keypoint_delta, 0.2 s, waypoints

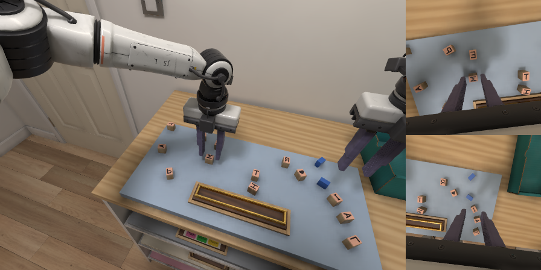R 334 358 260, 0 100 0, 95 0 -32, 38. L 21 445 372, 0 100 0, 95 0 -32, 38. Base. Camera 511, 0 71 71, 100 0 0

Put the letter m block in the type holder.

R500500500 L500514500500499500500499500 B500500500
